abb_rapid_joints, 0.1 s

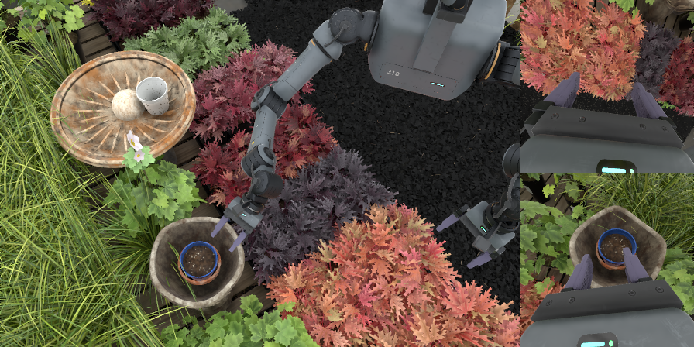R joints 38 33 -22 86 -27 -73 -128, 711 -390 1083, 67 -37 -64, -27 -93 26, 56. L joints 134 23 -130 76 -61 46 -68, 607 176 1293, 14 -24 -96, -58 -80 12, 94. Torso joints 496. Camera 1124 -131 2287, -47 -17 -87, -34 94 0
T_ROB_R: MoveAbsJ [38.5,33.1,-22.1,86.2,-26.7,-73.2,-127.9], vmax, fine, tool0;
T_ROB_R: g_MoveTo 55.7;
T_ROB_L: MoveAbsJ [134.4,23.5,-129.6,76.5,-61.1,46.2,-68.2], vmax, fine, tool0;
T_ROB_L: g_MoveTo 94.0;
Set_torso [496.4];

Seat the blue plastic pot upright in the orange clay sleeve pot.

T_ROB_R: MoveAbsJ [32.9,31.6,-15.3,94.6,-29.2,-78.7,-129.3], vmax, fine, tool0;
T_ROB_L: MoveAbsJ [134.4,23.4,-129.6,76.4,-61.1,46.1,-68.2], vmax, fine, tool0;
